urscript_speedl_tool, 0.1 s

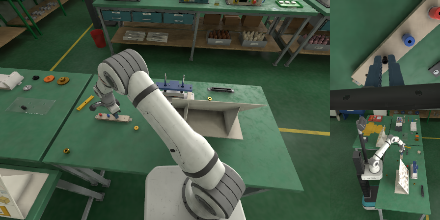R -299 727 497, 0 100 0, -67 0 74, 9. Base. Head -2 53. Camera 764, 0 80 60, 100 0 0

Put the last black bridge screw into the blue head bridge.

speedl(in_tool([0.000, 0.000, -0.036, 0.00, 0.00, 0.00]), a=5)
rq_move(255)
set_base([0.000, 0.000, 0.00])
set_head([0.00, 0.00])
